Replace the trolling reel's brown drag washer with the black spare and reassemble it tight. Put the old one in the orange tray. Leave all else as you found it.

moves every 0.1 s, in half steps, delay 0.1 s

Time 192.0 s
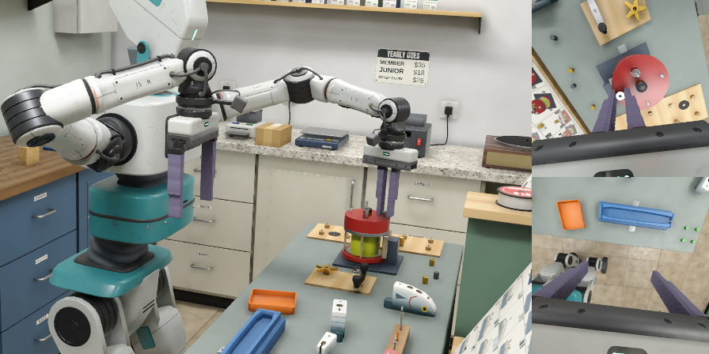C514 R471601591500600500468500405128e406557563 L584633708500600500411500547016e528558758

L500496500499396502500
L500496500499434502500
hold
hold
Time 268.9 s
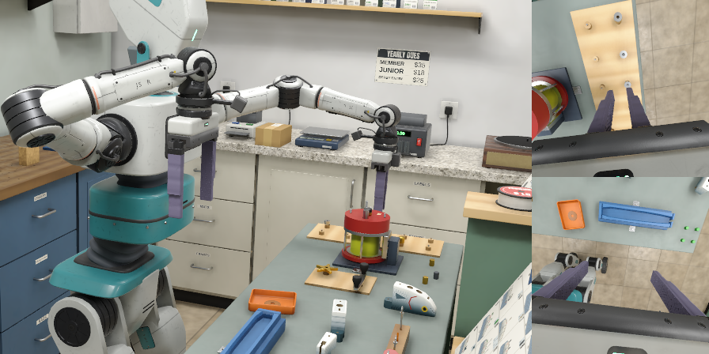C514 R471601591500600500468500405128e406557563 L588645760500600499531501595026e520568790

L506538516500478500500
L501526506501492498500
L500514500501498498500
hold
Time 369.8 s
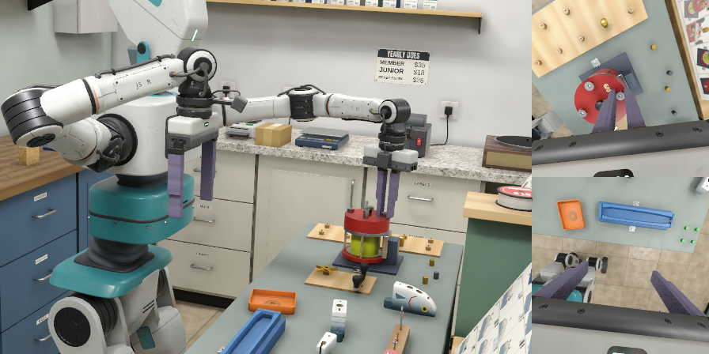C514 R471601591500600500468500405128e406557563 L584634708500600500582500442017e531572761

L498500499500612500500
L498500499500612500500
L500500500500612500500
L500500500500604500500
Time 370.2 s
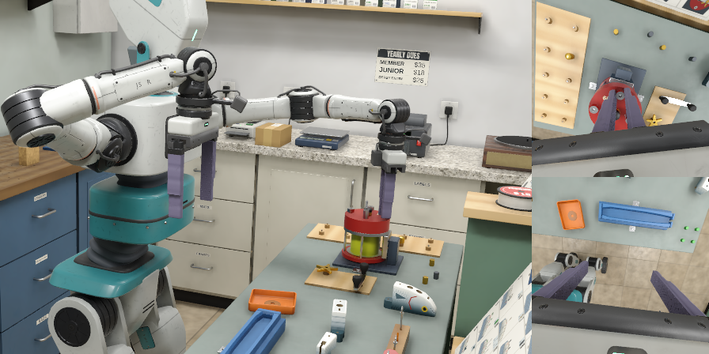C514 R471601591500600500468500405128e406557563 L583634708500600500511500401017e531573761

L501500498500564500500
L500500500500524500500
hold
hold
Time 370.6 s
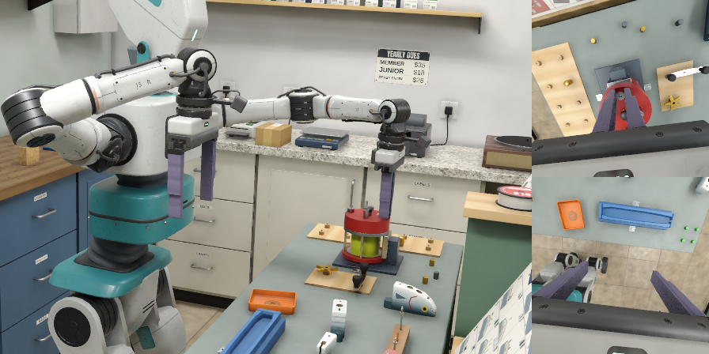C514 R471601591500600500468500405128e406557563 L584634708500600500462500408016e531574761

L500500500500500500510
hold
hold
hold
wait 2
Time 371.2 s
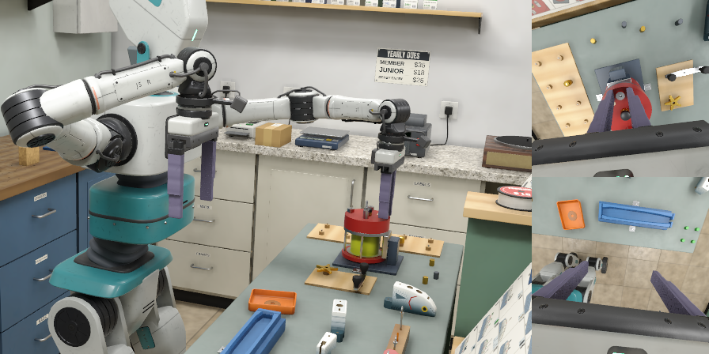C514 R471601591500600500468500405128e406557563 L584634708500600500462500408026e531574761

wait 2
L500488500
L500474500500500500540e499478494
L498460499500496500500e498472492
L497448498500488500500e498478492
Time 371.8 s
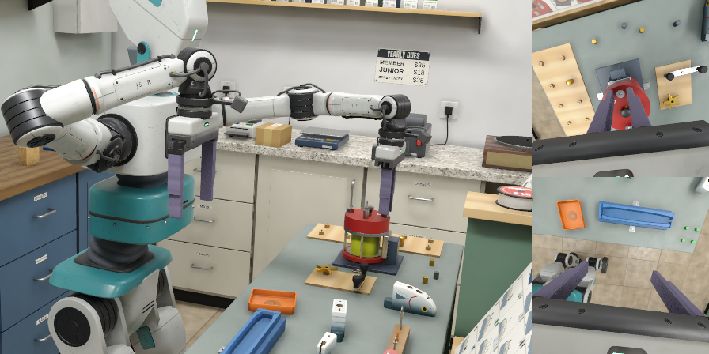C514 R471601591500600500468500405128e406557563 L584630708500600500462500407026e531572761

L493442493500468500500e497474491
L483442486500446500500
L468454476500434500500
L456472468500428500500
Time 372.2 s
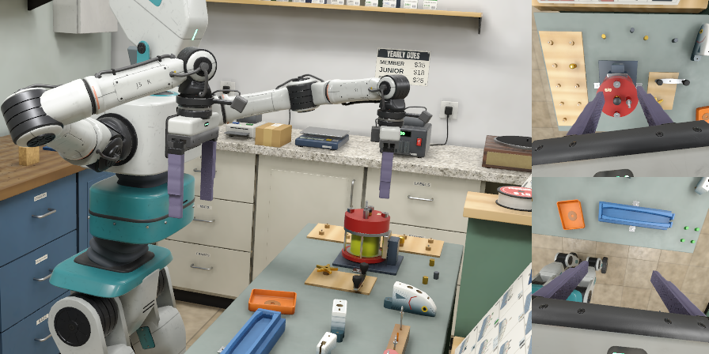C514 R471601591500600500468500405128e406557563 L581617706500600500492500400066e530566759

L444496461502418501500
L437516454499408502500
L437532451499402502500
L437544454499400502500
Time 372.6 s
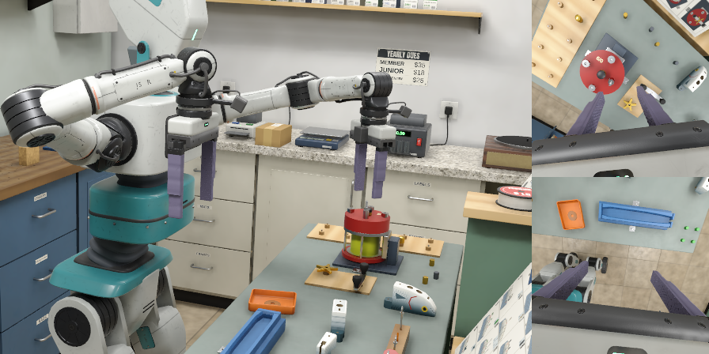C514 R471601591500600500468500405128e406557563 L568618696501600500554500416066e529564759

L441554456499398502500e503508492
L443562460499396502500e503508492
L446566462500394500500
L451570465500396500500
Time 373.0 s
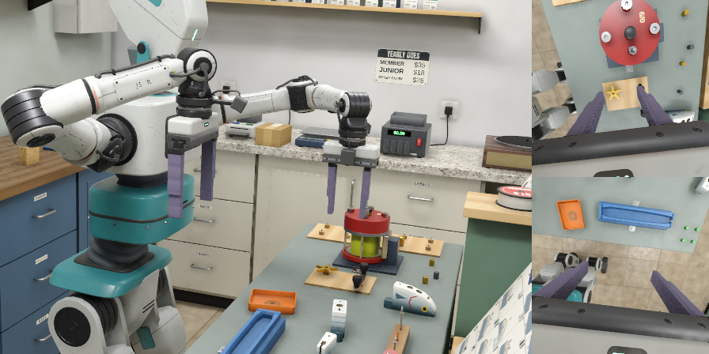C514 R471601591500600500468500405128e406557563 L555630687500600501598500479066e530566758

L461570469498404499500
L469568477497414501500
L479562484497434501500
L486554488500458500500
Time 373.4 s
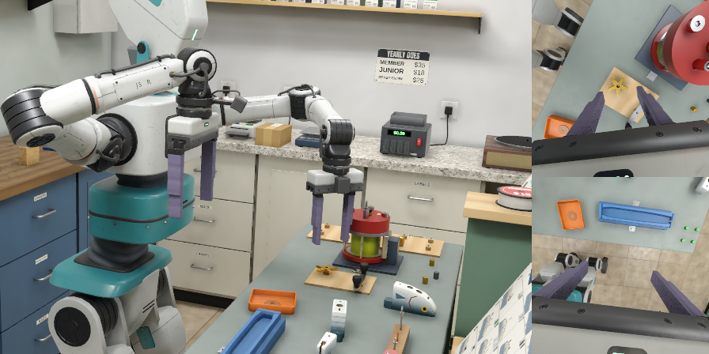C514 R471601591500600500468500405128e406557563 L547646681500600500589500546066e531570754

L493540496500478500500
L498528499
L500514500
hold
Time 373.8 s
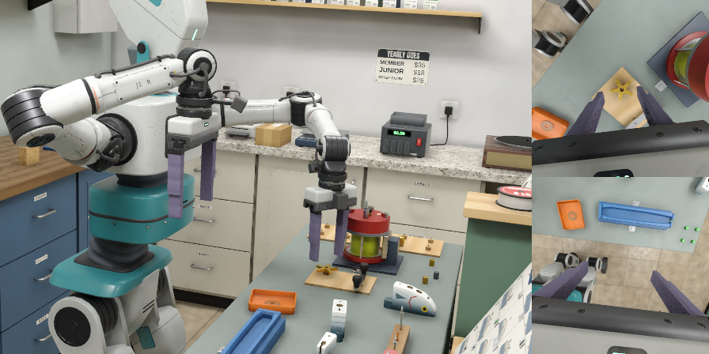C514 R471601591500600500468500405128e406557563 L545654680500600500581500559066e532575752

hold
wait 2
L500512500
L500522500
L500526500
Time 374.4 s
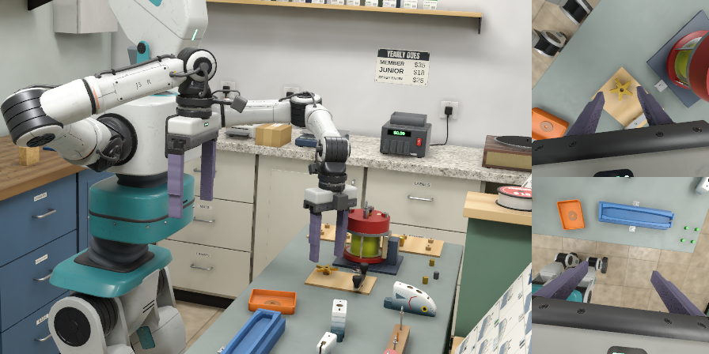C514 R471601591500600500468500405128e406557563 L546655680500600500581500559066e532575752

L500526500
L500522500
L501518498
hold
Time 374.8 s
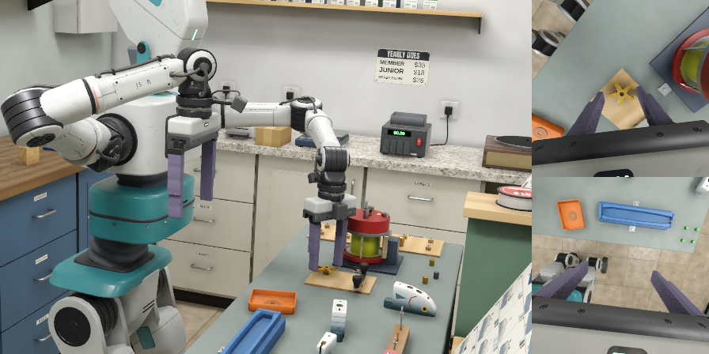C514 R471601591500600500468500405128e406557563 L546660680500600500581500559066e532578752

L498504499
L498500499500500500478
hold
hold
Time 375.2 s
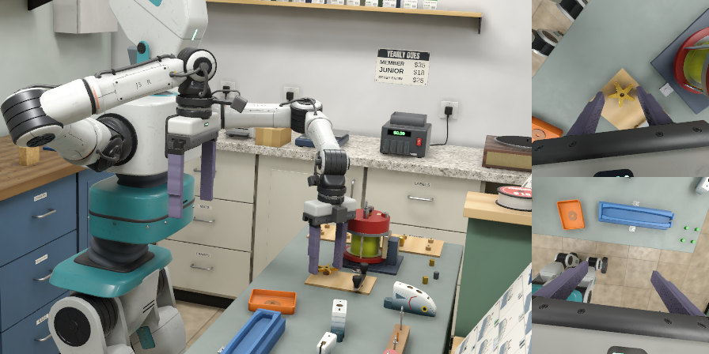C514 R471601591500600500468500405128e406557563 L546662679500600500581500559066e532579752

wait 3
L500500500500500500494
hold
hold
L500486500
L500472500
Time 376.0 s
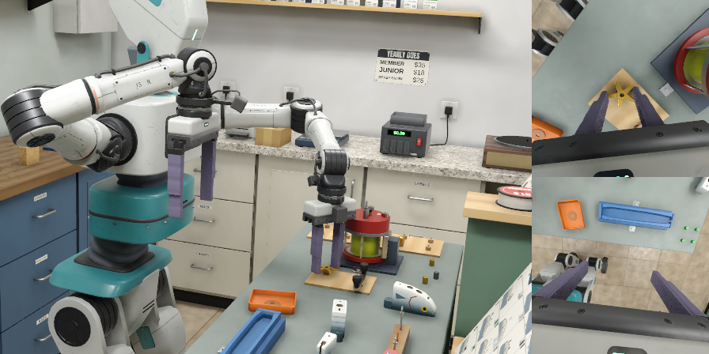C514 R471601591500600500468500405128e406557563 L546662679500600500581500559050e532579752

L500456500500498500500e498472503
L501444503500494500500
L501440503500474500500
L505440503500448500500
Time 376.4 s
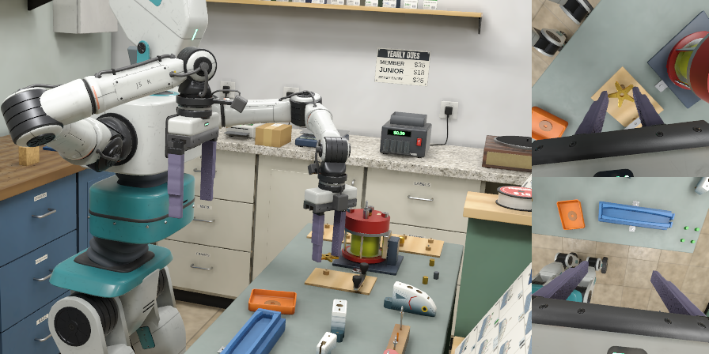C514 R471601591500600500468500405128e406557563 L546652680500600500580500560050e532573753

L510436507500422500500
L513432513502402501500
L520434520502394501500
L527436525500390500500e487456516
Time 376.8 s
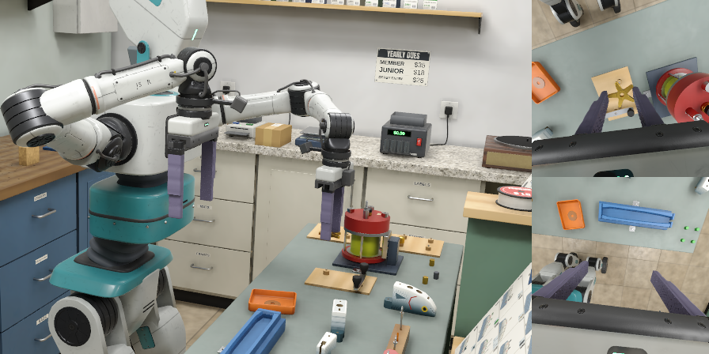C514 R471601591500600500468500405128e406557563 L547638681500600500535500594050e530566754

L533442529500390500500
L539448535500390500500
L544456541500390500500
L547464545500390500500
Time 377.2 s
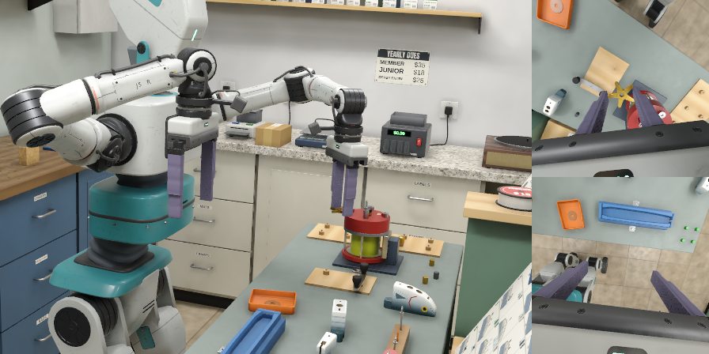C514 R471601591500600500468500405128e406557563 L555625688500600500453500588050e528558758

L550474548502394501500
L551482546503398499500
L544492541501414498500
L536502536501436498500
